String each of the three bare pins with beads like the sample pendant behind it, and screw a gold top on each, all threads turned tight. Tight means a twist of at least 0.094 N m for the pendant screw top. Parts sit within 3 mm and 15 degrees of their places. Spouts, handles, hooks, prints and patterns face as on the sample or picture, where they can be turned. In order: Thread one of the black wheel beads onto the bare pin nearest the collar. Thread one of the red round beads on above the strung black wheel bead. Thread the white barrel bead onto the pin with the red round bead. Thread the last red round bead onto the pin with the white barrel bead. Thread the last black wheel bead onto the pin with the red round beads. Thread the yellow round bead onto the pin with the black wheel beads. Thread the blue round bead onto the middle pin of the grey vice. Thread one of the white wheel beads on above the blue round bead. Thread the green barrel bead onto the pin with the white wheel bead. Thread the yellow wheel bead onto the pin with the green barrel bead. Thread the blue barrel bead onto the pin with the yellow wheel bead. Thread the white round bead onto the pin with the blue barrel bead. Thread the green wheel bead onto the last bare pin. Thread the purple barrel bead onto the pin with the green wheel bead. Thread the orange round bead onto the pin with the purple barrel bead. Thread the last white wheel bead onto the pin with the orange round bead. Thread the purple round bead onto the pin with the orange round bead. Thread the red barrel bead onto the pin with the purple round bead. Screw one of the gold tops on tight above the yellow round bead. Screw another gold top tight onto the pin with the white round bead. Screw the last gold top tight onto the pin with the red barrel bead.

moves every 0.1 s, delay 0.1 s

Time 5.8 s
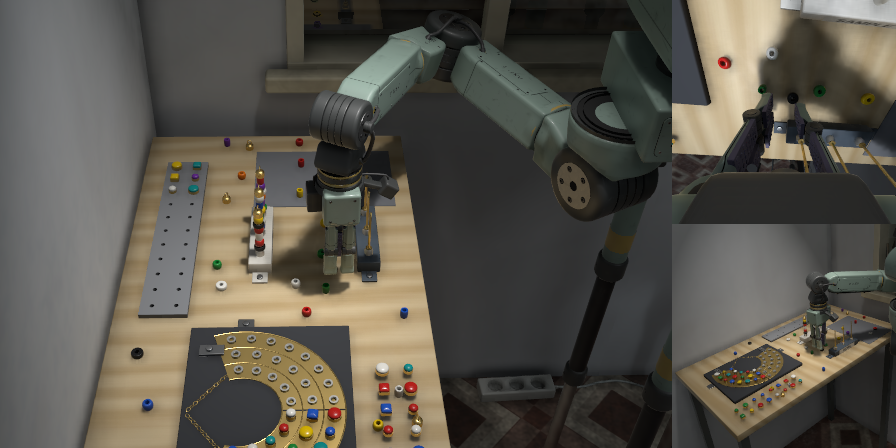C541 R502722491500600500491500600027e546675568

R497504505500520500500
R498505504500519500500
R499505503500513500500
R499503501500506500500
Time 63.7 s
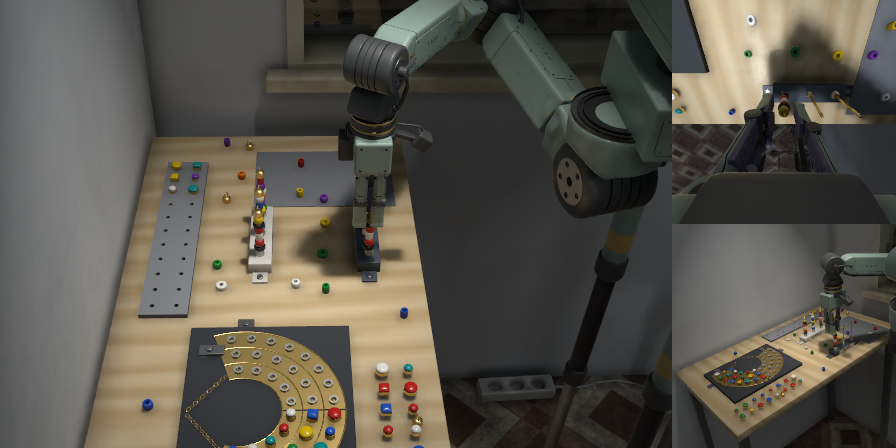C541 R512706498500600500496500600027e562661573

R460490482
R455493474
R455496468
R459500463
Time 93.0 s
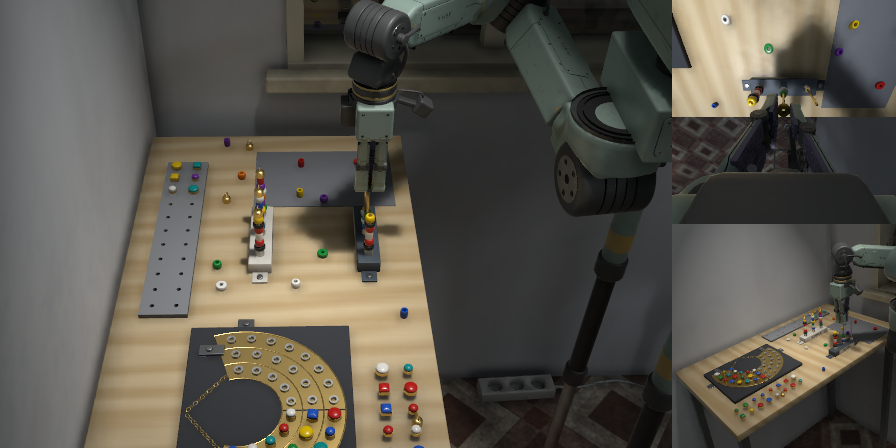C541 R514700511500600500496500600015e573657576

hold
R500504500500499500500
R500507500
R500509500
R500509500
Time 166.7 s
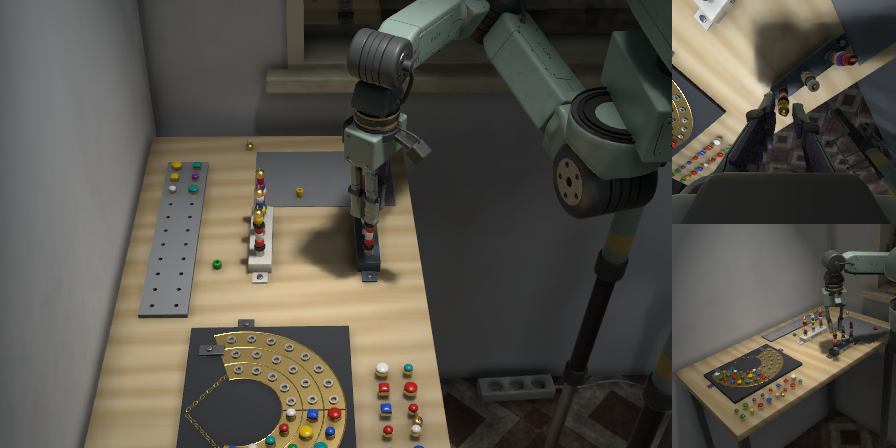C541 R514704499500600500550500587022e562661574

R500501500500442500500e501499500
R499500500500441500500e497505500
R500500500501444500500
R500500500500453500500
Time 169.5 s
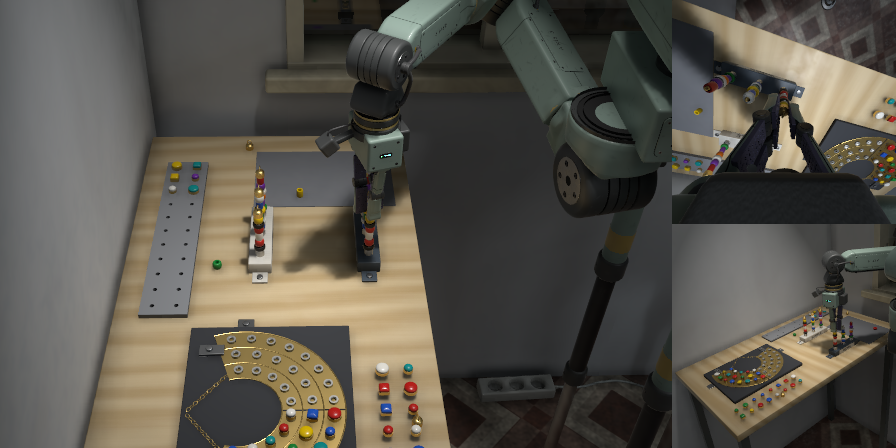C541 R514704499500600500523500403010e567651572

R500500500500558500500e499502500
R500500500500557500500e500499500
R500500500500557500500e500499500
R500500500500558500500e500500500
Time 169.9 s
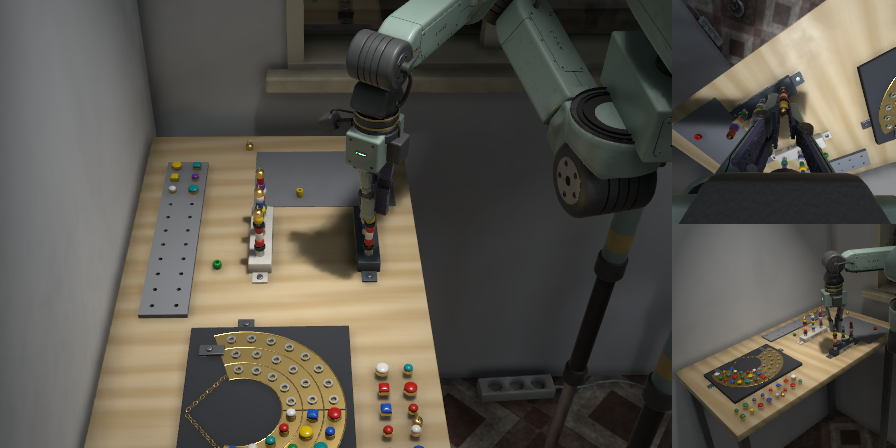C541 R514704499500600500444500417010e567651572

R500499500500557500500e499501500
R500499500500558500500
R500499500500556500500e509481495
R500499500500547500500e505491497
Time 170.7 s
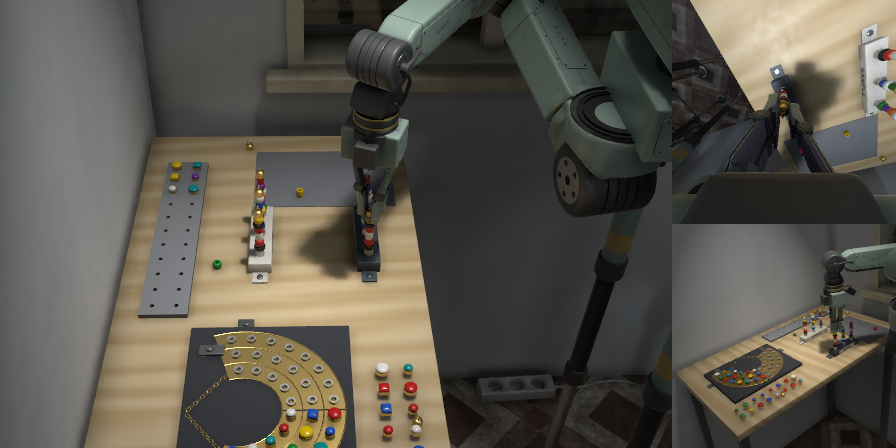C541 R514704499500600500406500535010e569647571

hold
R500499500500498500511
R500499499500494500500
R500500499500480500500
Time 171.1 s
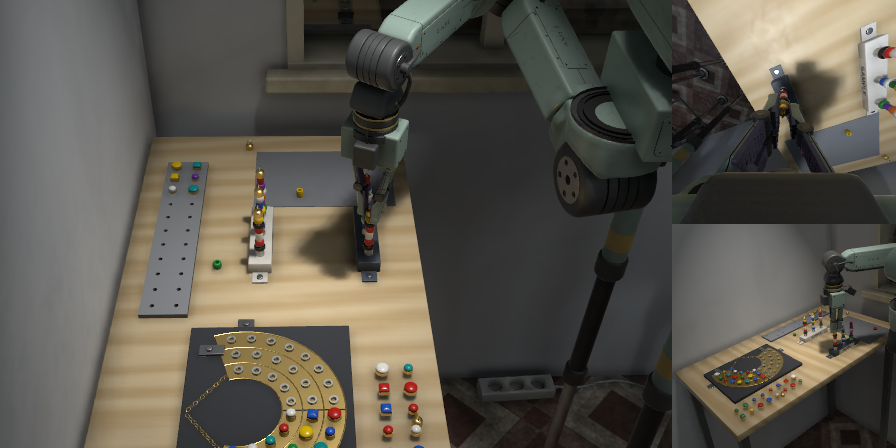C541 R514704499500600500406500534013e569647571

R500500500500465500500
R500500500500452500500e487528507
R501500500500447500500
R500501500500443500500
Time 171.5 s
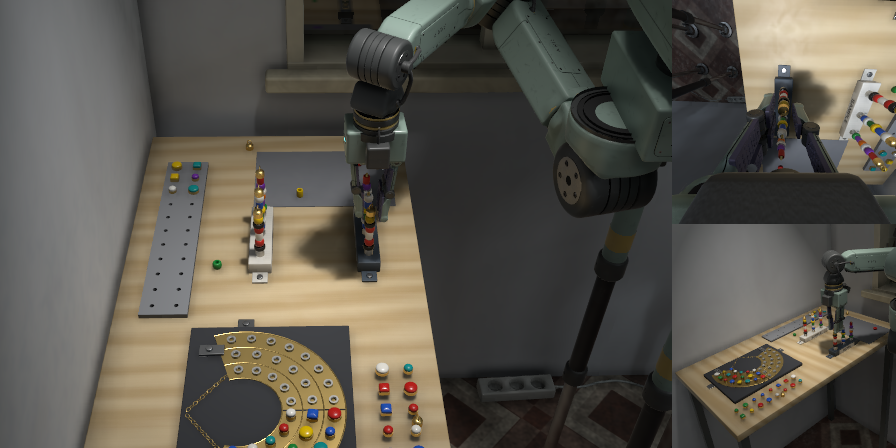C541 R514704499500600500402500482022e566653573

R500501500500442500500e493514501
R500500500501442500500e499499499
R501500500501442500500e499499499
R501500500500443500500e500499499
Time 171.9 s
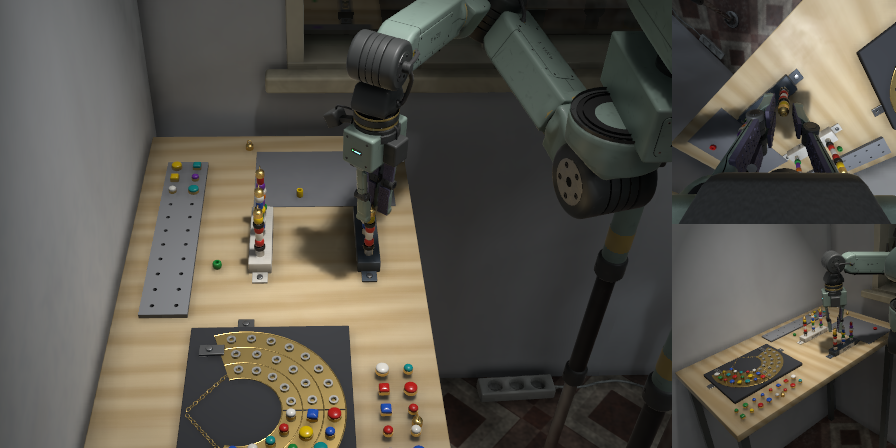C541 R514704499500600500446500416022e562660573

R500500500500443500500e500501500
R500500500500443500500e501499500
R500500500500441500500e501499500
R500500500500441500500e499502500
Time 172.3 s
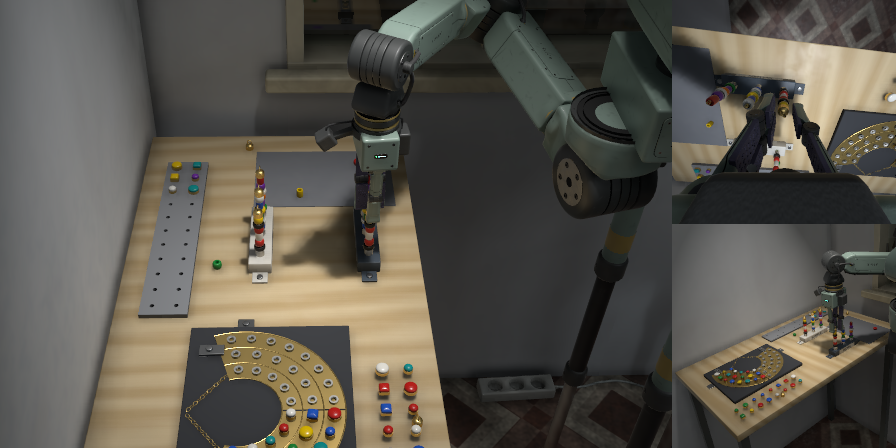C541 R514704499500600500525500403022e562660573

R500500500500442500500e501498500
R500500500500443500500e500500500
R501500501500443500500e501500500
R500500500500441500500e500500500
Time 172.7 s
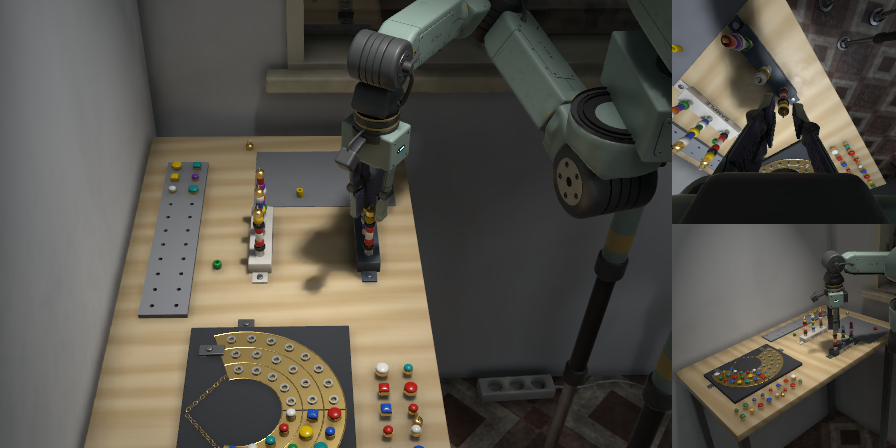C541 R515704499500600500588500452022e562660573

R500500500500443500500e499501500
R500500500500442500500e500498499
R500500501500443500500e500501500
R500500501500442500500e500501500
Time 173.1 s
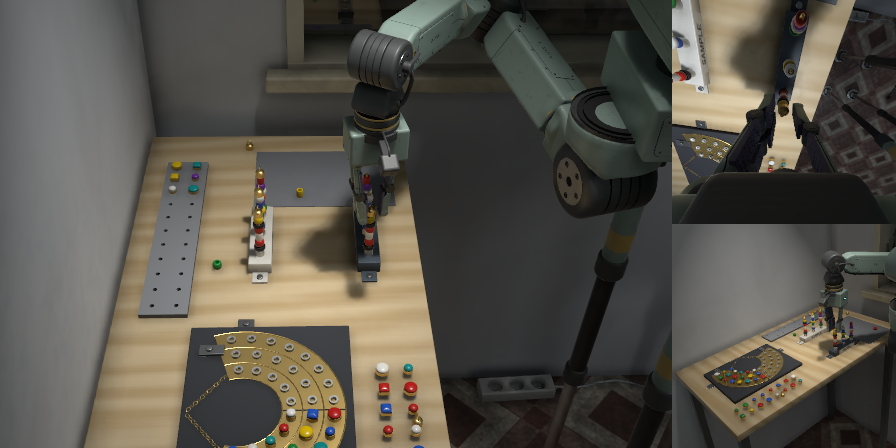C541 R515704499500600500595500532022e562660574

R499500500500442500500e500499500
R499500500500441500500e499500499
R500500500500442500500e500498499
R500500500500442500500e499501500
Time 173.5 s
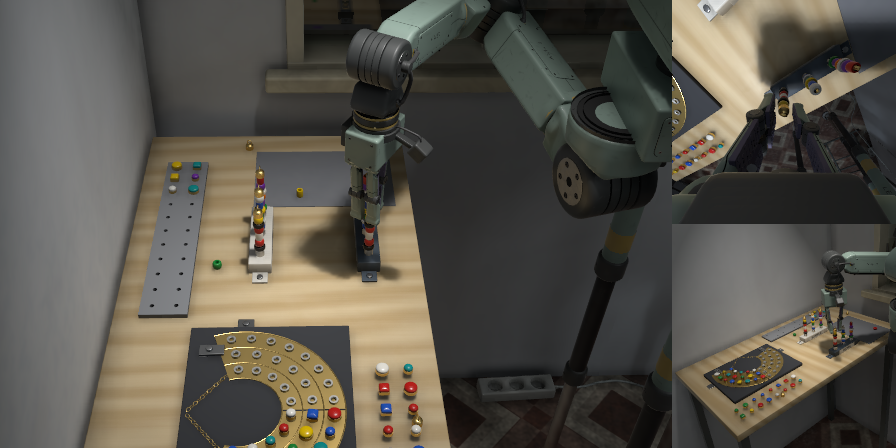C541 R514704499500600500541500591022e562660574

R500500500500442500500e500499500
R500500500500442500500
R500500500500445500500e490520501
R500500499500454500500
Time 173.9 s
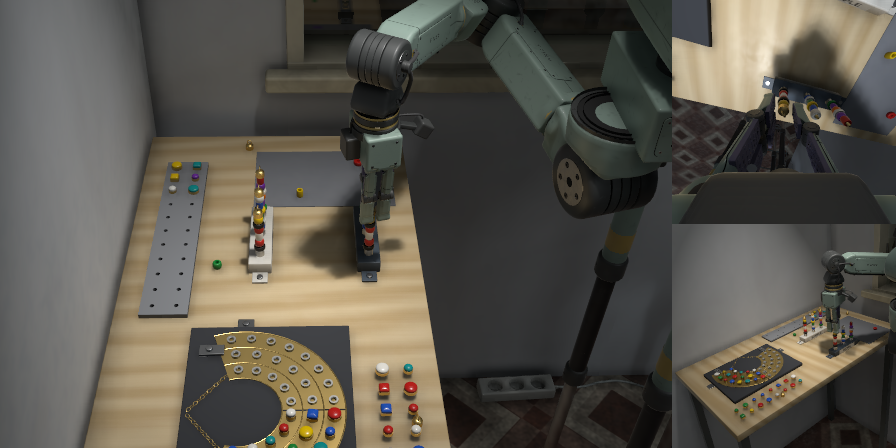C541 R514704499500600500461500592022e561662574

R500500500500467500478
R500500500500483500500
R500500500500499500500
R500500500501518500500
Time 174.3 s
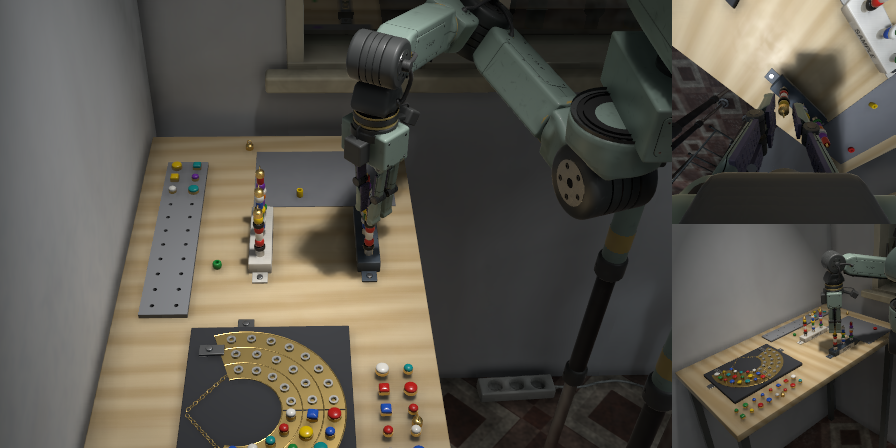C541 R514704499500600500429500570022e558669574

R500500500500535500500e510480500
R500500500500547500500
R501500500500554500500
R500500500500557500500
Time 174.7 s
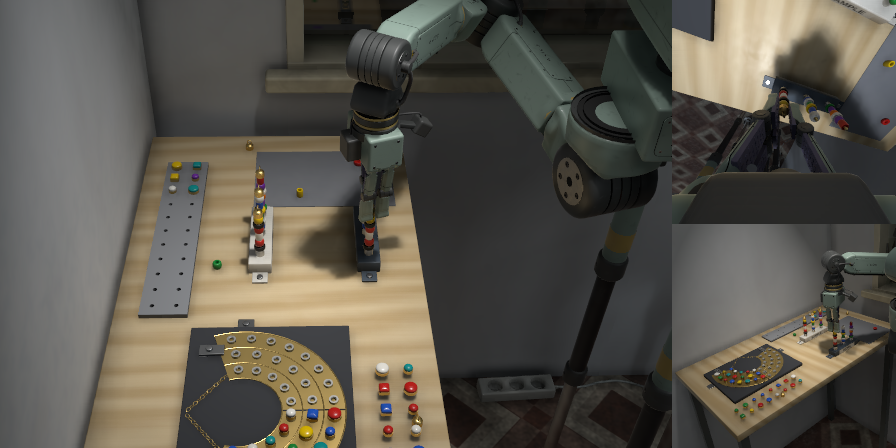C541 R514704499500600500472500596011e561662574

R500500500500559500500e517468495
R500500500500557500500e511479496
R500500500500558501500e507487497
R500500499500557501500e501499500
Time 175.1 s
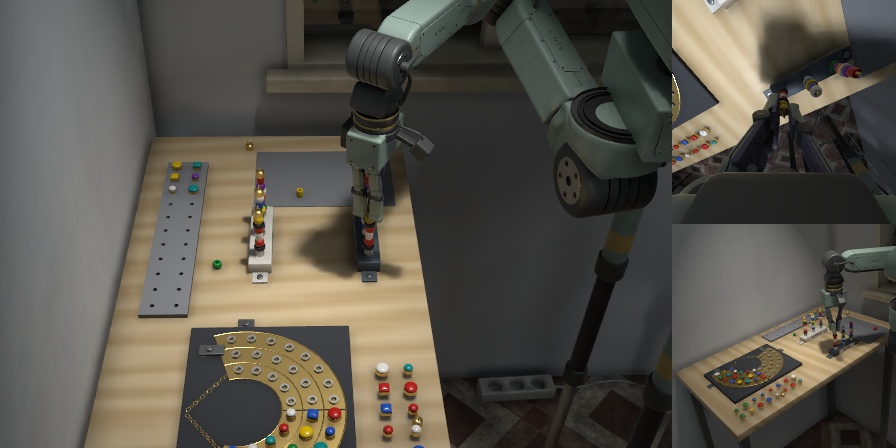C541 R514704499500600500552500586011e567651572

R500500499500558500500e498503501
R500500499500558500500e499501500
R500500500500557500500e500501500
R500500500500558500500e502498500
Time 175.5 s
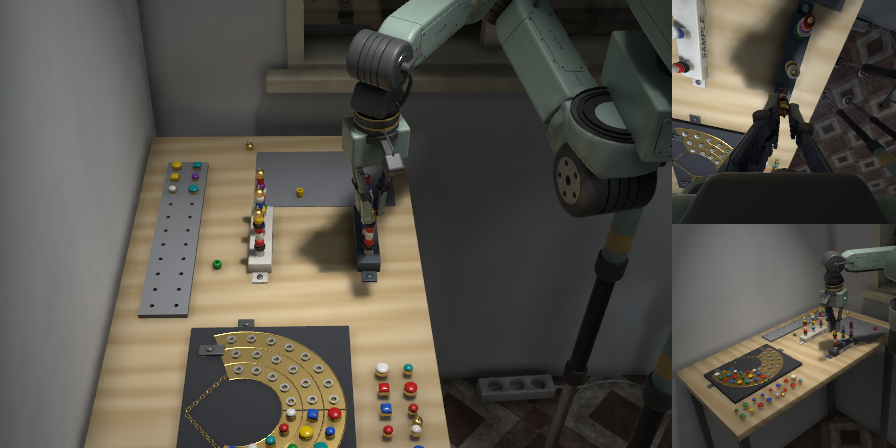C541 R515704499500600500598500520010e567651572

R500500500500558500500e501499500
R500500500500558500500e498503501
R500500500500558500500e499501500
R500499500500557501500e501499500
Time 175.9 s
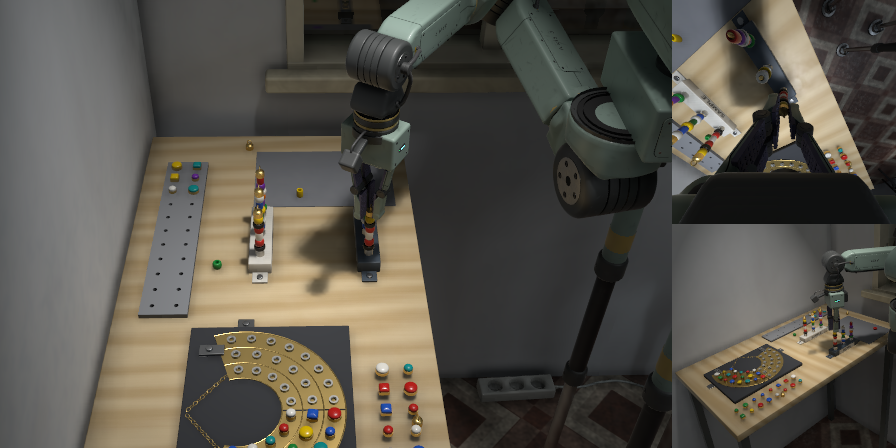C541 R515704499500600500581500442010e567651572

R500499500500558500500e500499499
R500499500500558500500e499500499
R500499500500557500500e499501500
R500499500500558500500e499501500
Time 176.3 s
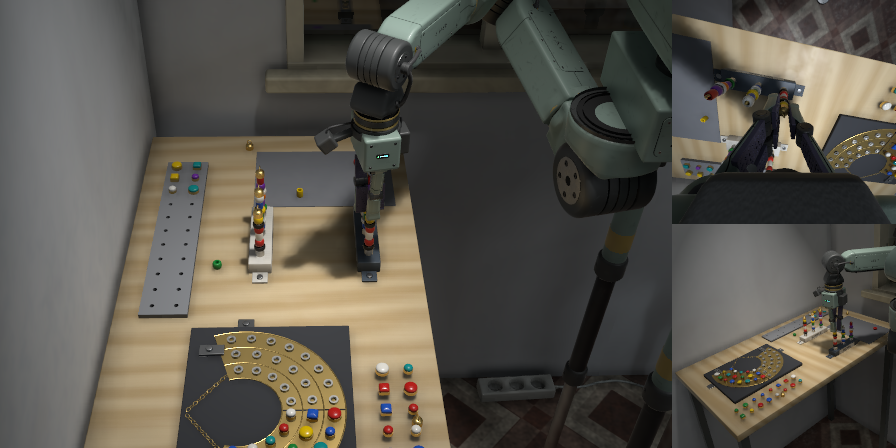C541 R514704499500600500512500401010e567651572

R500499500500557500500e502496499
R500499500500559500500e500499499
R500499500500558500500e498503500
R500499500500558500500e499501500
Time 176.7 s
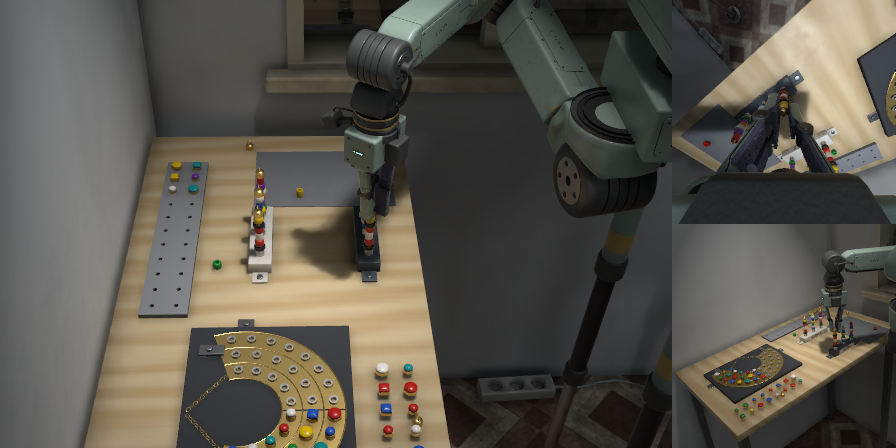C541 R514704499500600500436500423010e567650572

R500499500500558500500e499500500
R500499500500558500500e503492498
R500499500500557500500
R500499500500548500500e509482494
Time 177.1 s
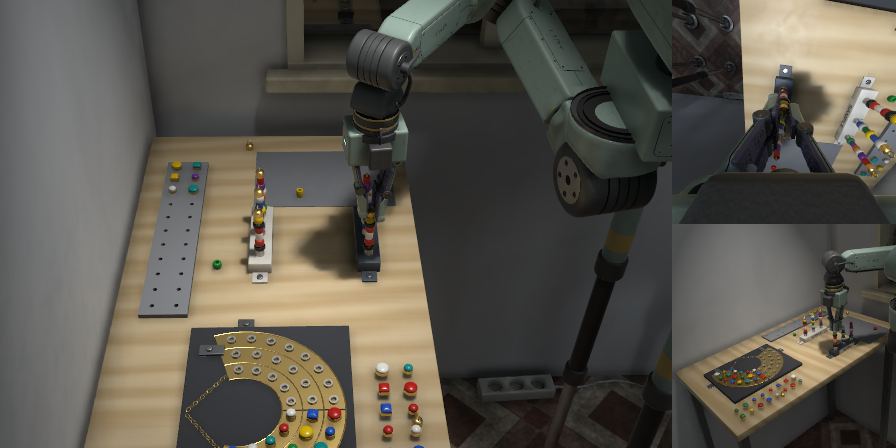C541 R514704499500600500400500495010e567650572

R500499500500534500500e501499499
R500499500500518500500
hold
R500499500500501500500
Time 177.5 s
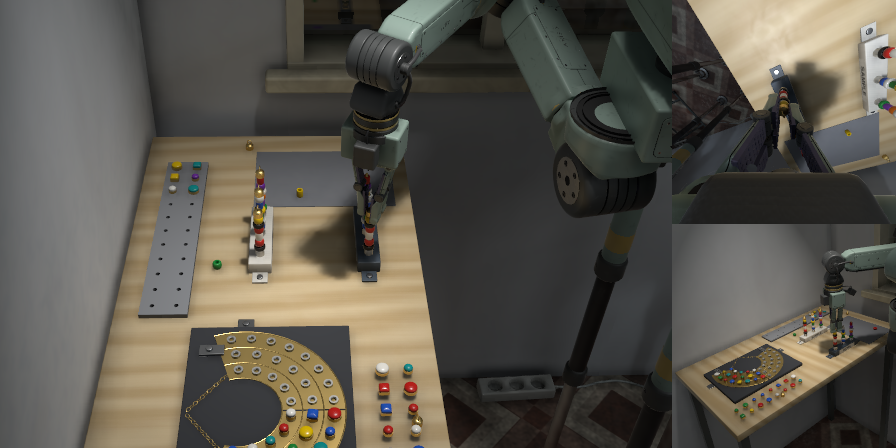C541 R514704499500600500406500535010e569647571

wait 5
R500498500
hold
hold
R500498500500498500511
R500498500500494500500
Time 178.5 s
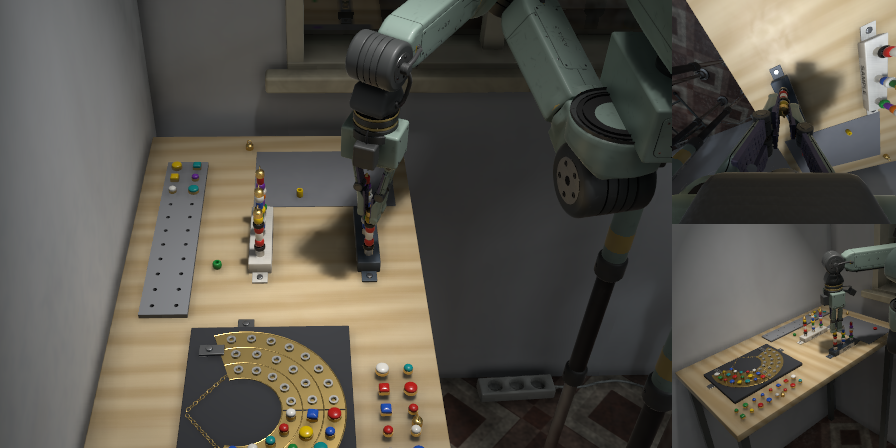C541 R514704499500600500407500535011e569647571

R500499500500480500500e493513504
R500501500500465500500
R500501499500453499500
R501500499500446499500e484529504
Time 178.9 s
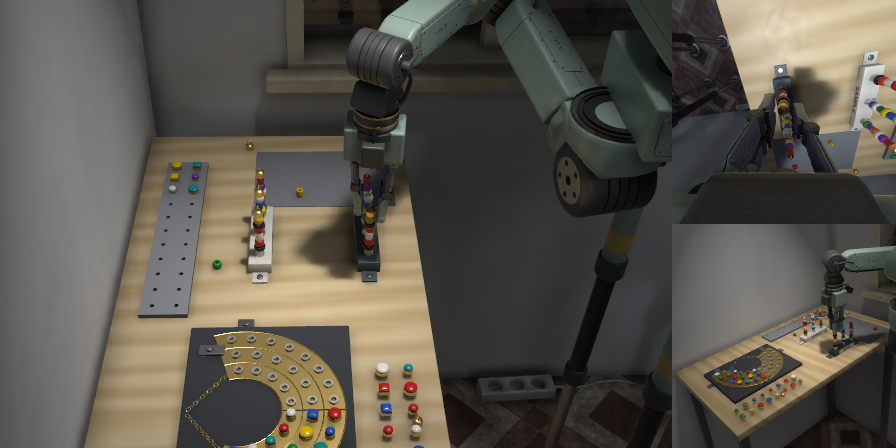C541 R514704499500600500400500502022e567651572

R500500499500442500500e489521503
R500501500500442500500e494513502
R501500500500442500500e500500500
R501500500500442500500e500501500
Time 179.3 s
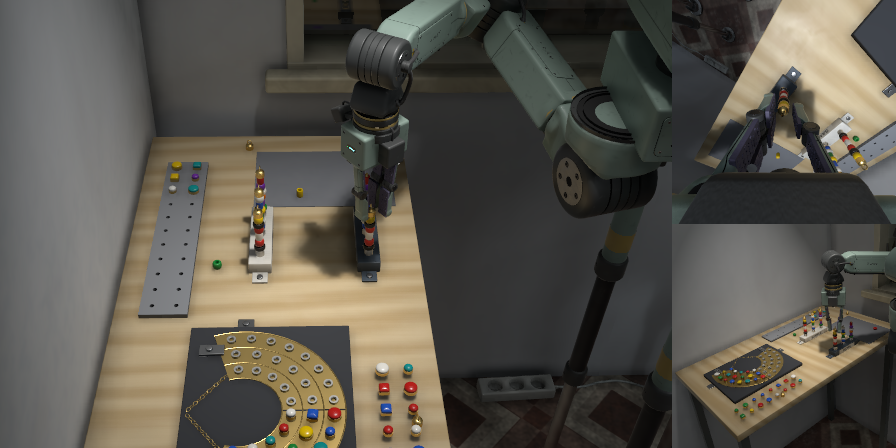C541 R514704499500600500430500429022e562660573

R500500500500442500500e501498500
R500500500500441500500e501499500
R500500500500441500500e500500500
R500500500500442500500e501498500
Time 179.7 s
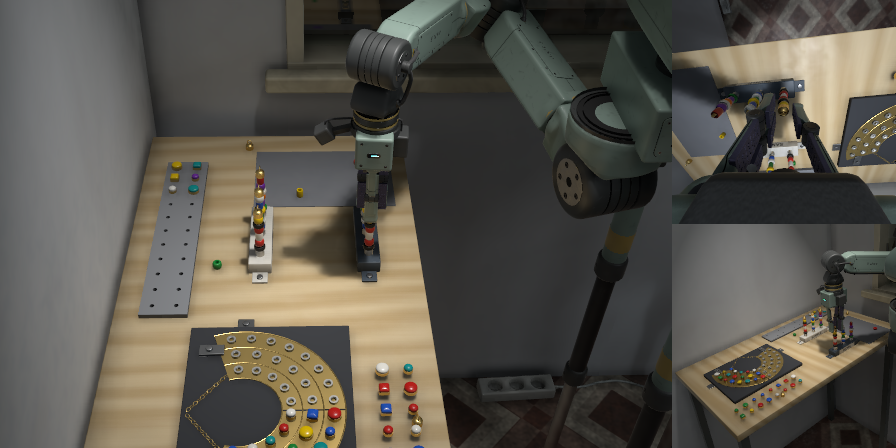C541 R514704499500600500504500400022e562659573

R500500500500442500500e500501501
R501500501500441500500e501501501
R500500500500441500500e501500501
R500499500500442500500e499501500
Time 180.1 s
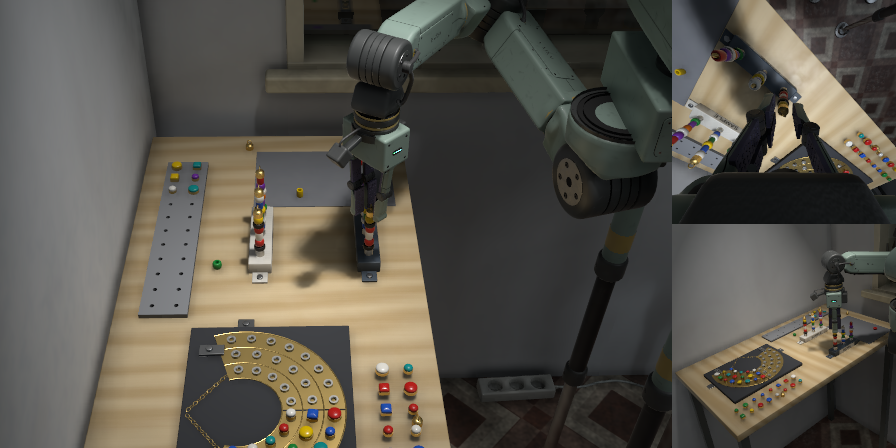C541 R515704499500600500577500436022e562660573

R500500500500443500500e500500500
R500500501500443500500e500503501
R500500501500442500500e501500500
R500500500500441500500e501499500
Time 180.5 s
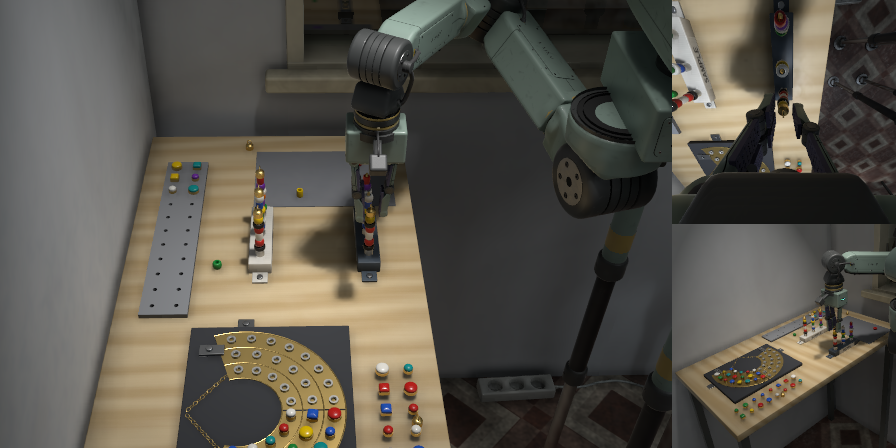C541 R515704499500600500599500512022e562660573

R500500500500443500500e499501500
R500500500500443500500e500499500
R499500500500442500500e500500500
R500500500500442500500e500499499
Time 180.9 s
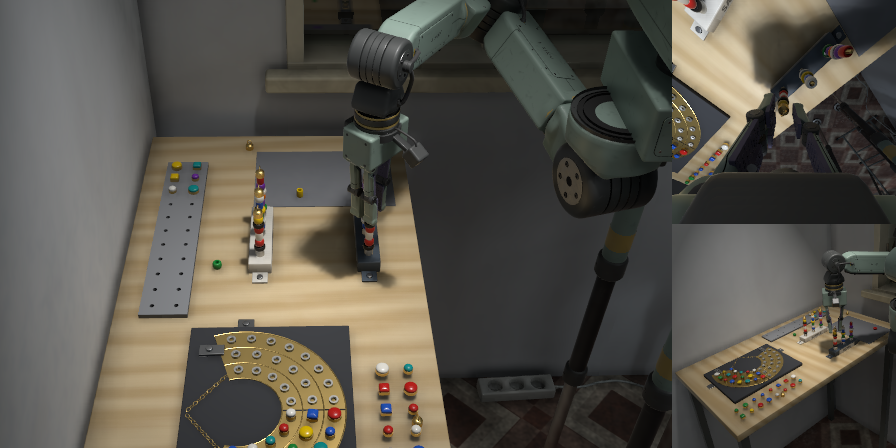C541 R515704499500600500558500581022e562660574

R500500500500443500500e501499500
R500500500500443500500e498503500
R500500500500441500500e498503500
R499500500500444500500e497504500
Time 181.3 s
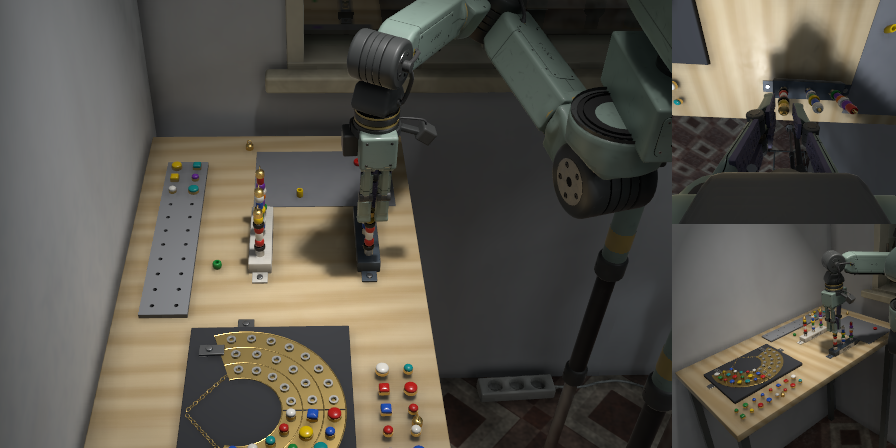C541 R515704499500600500482500598022e562660574

R499500500500453500500
R500500500500467500478
R500500500500483500500
R500500500500498500500
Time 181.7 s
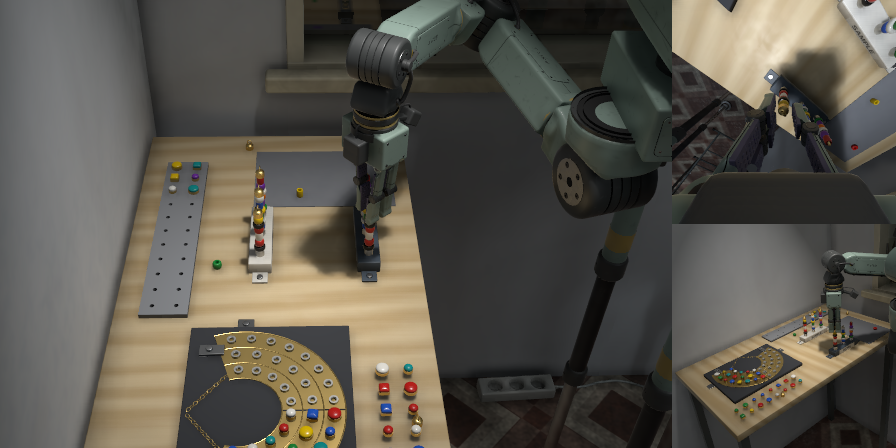C541 R514704499500600500429500571018e560664574

R500500500501518500500
R500500500500535500500e510479498
R500500500500548500500
R500500500500554500500
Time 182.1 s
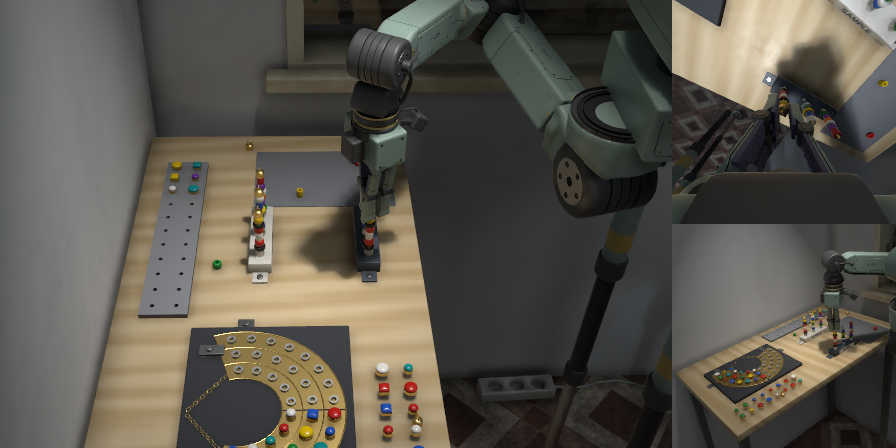C541 R514704499500600500454500589011e562661574

R500500500500558500500
R500500500500559500500e509482496
R500500500500558500500e502496499
R500500500500559500500e501498499
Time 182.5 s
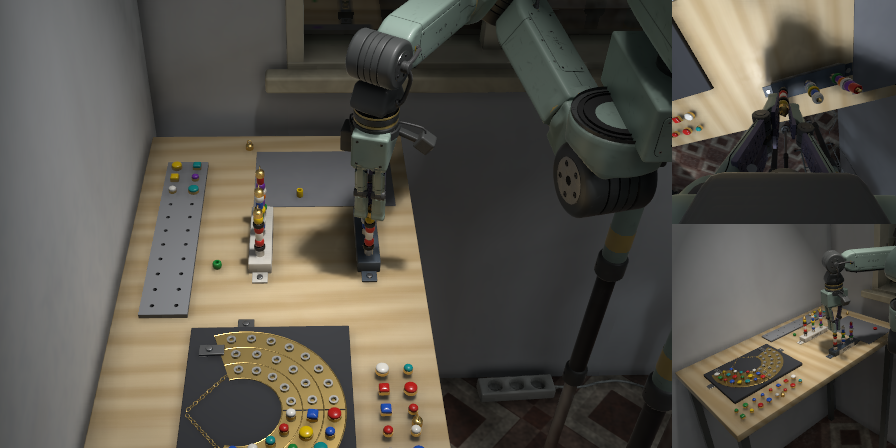C541 R514704499500600500534500594011e567651572

R500500500500557500500e500500500
R500500500500558500500e501497499
R500500500500558500500e501499500
R500500500500558500500e498504501
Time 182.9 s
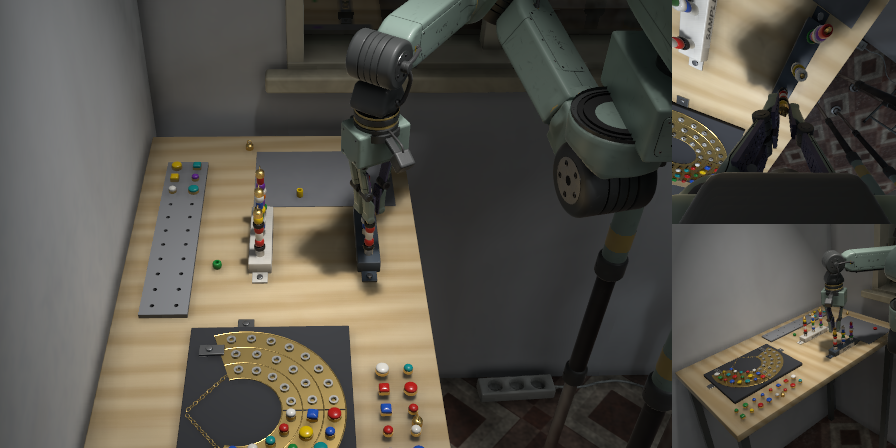C541 R515704499500600500592500540011e567651572

R500500500500559500500e500501500
R500500500500558500500e500499499
R500500500500557500500e500499499
R500500500501557500500e499500500
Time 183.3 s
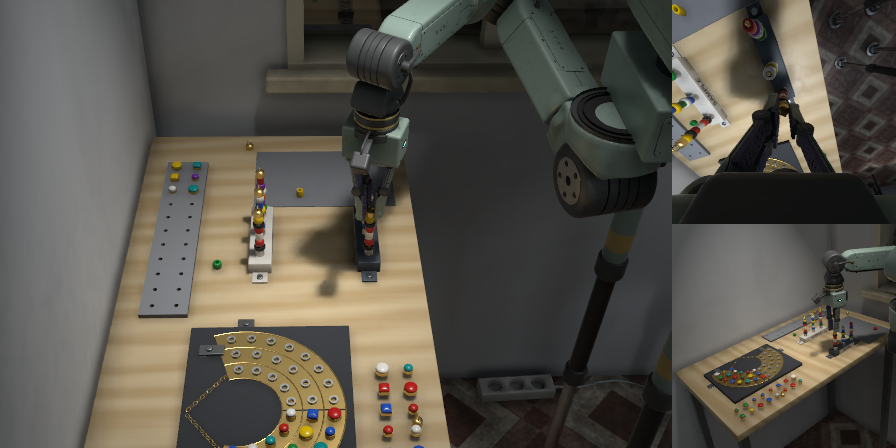C541 R515704499500600500592500460011e567651572

R500500500501558500500e498501500
R500499500500559500500e499501500
R500499500500558500500e502496499
R500499500500558500500e500498499
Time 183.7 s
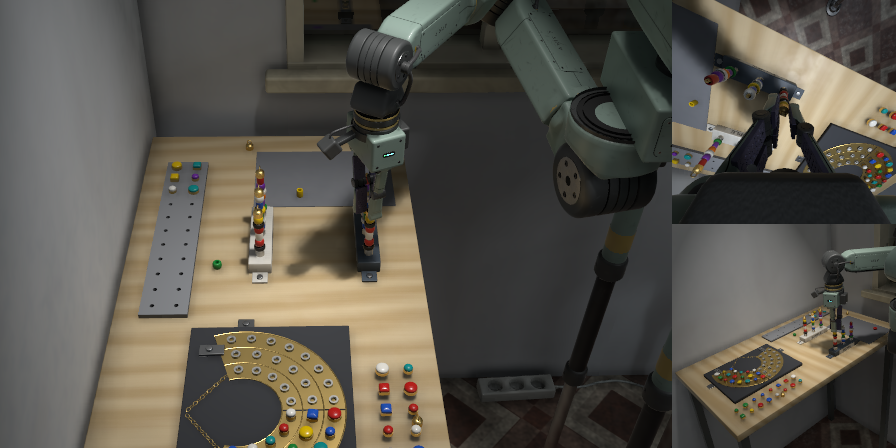C541 R514704499500600500533500405011e567651572

R500499500500558500500e499503501
R500499500500557500500e500500500
R500499500500558500500e499500499
R500499500500558500500e501497499
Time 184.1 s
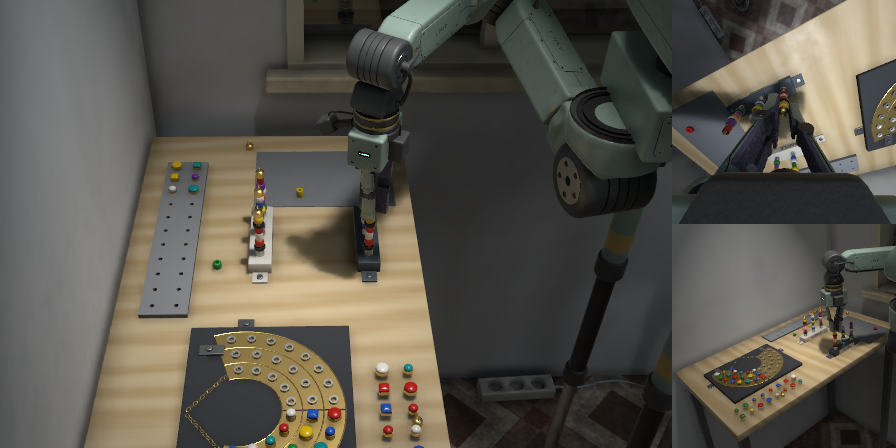C541 R514704499500600500454500411011e567651572

R500499500500559500500e500498499
R500499500500558500500e500498499
R500499500500557500500e502495499
R500499500500557500500
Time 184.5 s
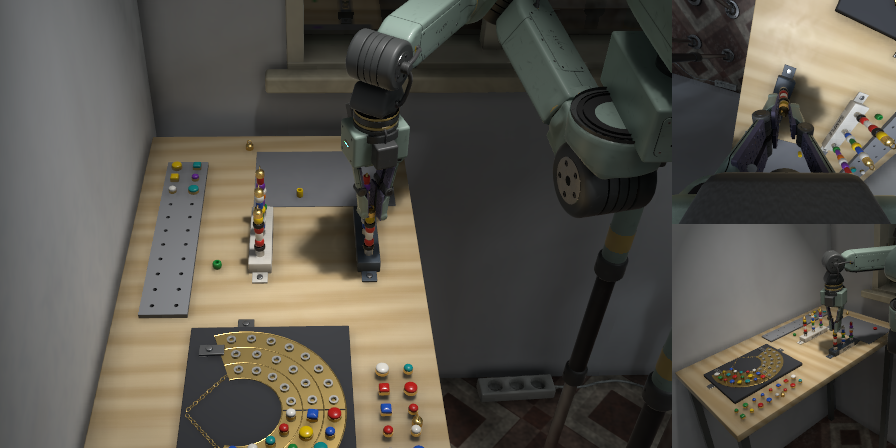C541 R514704499500600500403500474011e567650572

R500499500500546500500e510480494
R500499500500535500500e505490497
R500499500500519500500
hold
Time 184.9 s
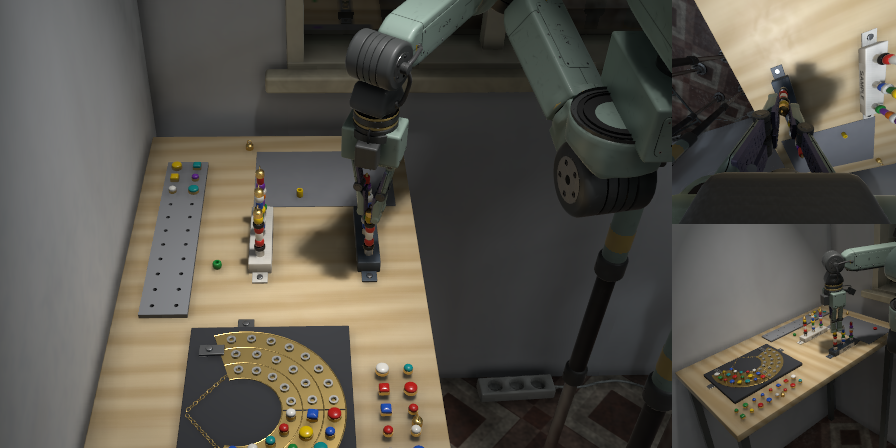C541 R514704499500600500406500533011e570645570

hold
hold
R500499500500498500510
R500499500500494500500
R500500500500481500500e494513504
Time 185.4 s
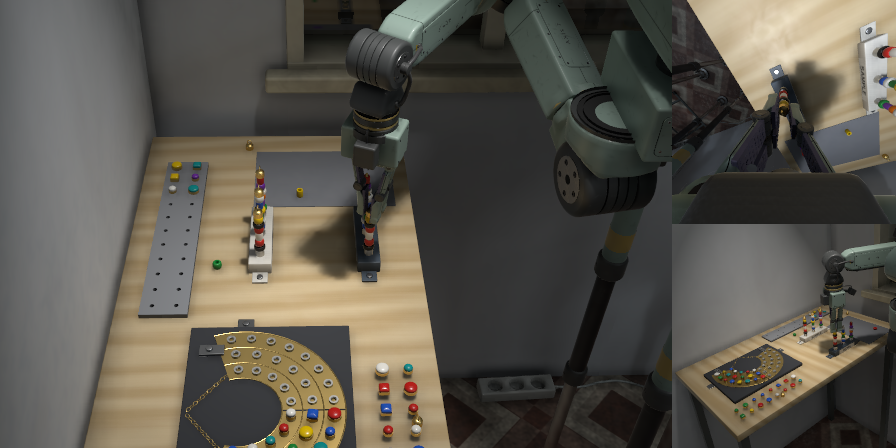C541 R514704499500600500406500535012e570645570

R500500500500467500500
R500500500500455500500
R500500500500448500500e486529506
R501501499500445500500
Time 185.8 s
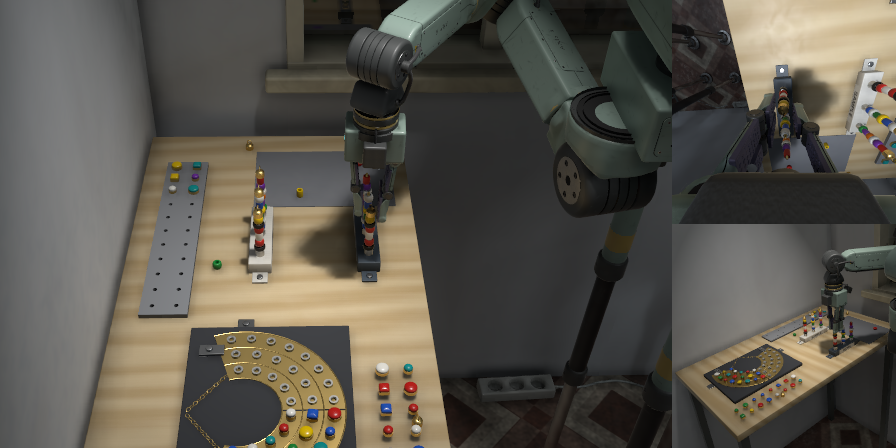C541 R514704499500600500400500494021e566652572

R500501500501444500500e489519502
R500500500501443500500e494508500
R500500500500445500500e500498499
R501500500500444500500e500501500
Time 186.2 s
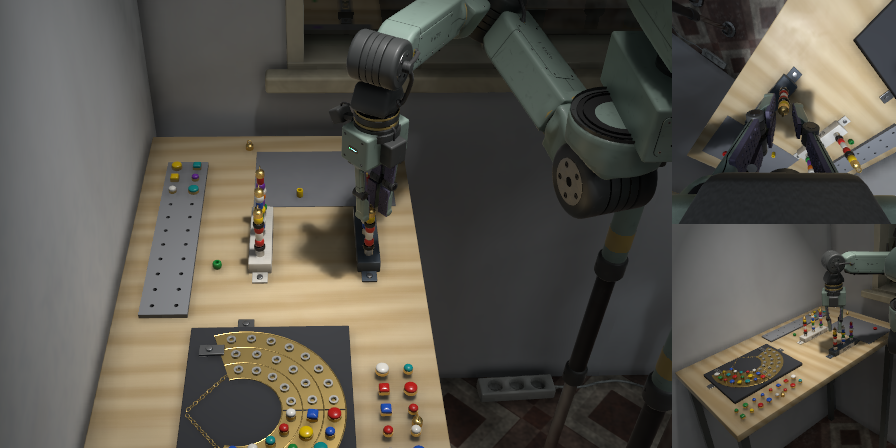C541 R514704499500600500434500425021e562660573

R501500500500444500500e501499500
R500500500500444500500e501497499
R500500500500444500500e500500500
R500500500500445500500e499502500
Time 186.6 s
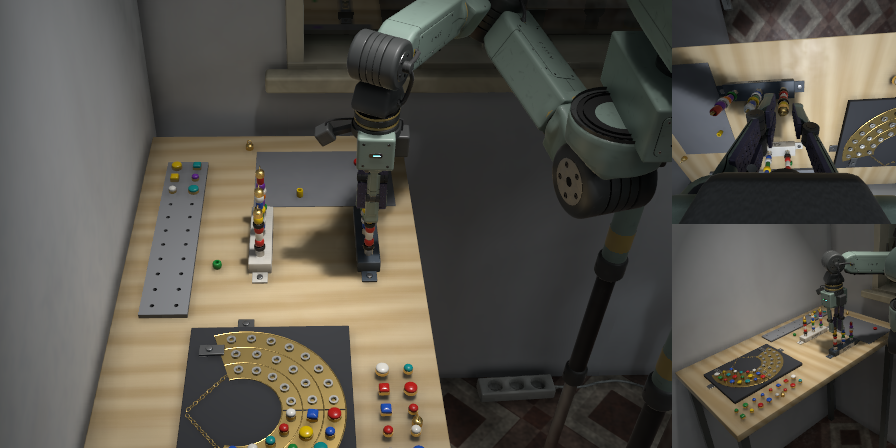C541 R514704499500600500508500400021e563659573

R500501500500445500500e498504500
R500500501500445500500e502498500
R500500500500443500500e500500500
R500500501500444500500e501499500
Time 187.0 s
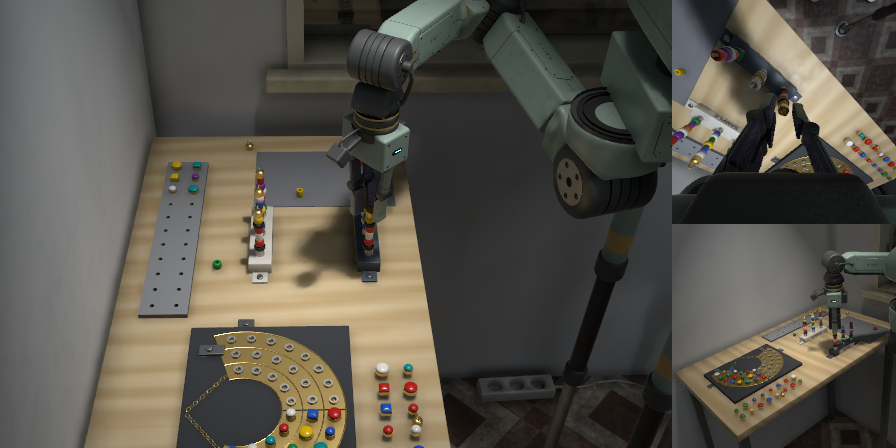C541 R514704499500600500576500435021e562660574

R500500500500445500500e501498500
R500500501500444500500e500500500
R500500500500444500500e501498500
R500500500500443500500e500500500
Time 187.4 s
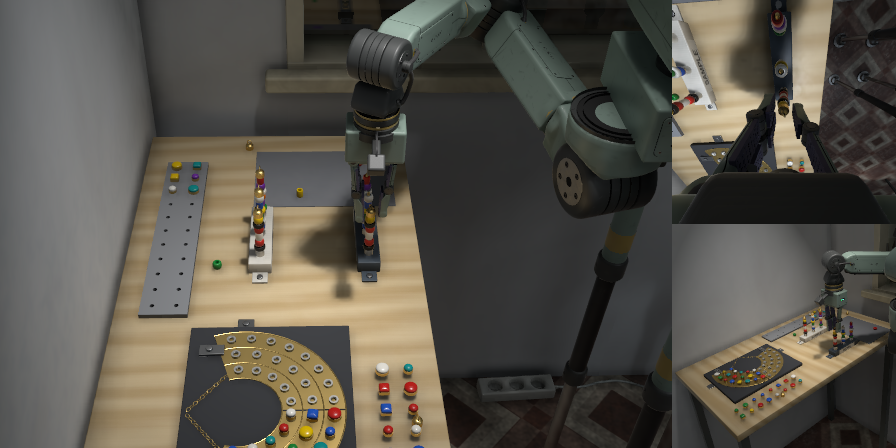C541 R515704499500600500600500508021e562660574

R500500500500444500500e501499500
R500500500500445500500e498503500
R500500500500445500500e499502500
R500500500500443500500e500499500
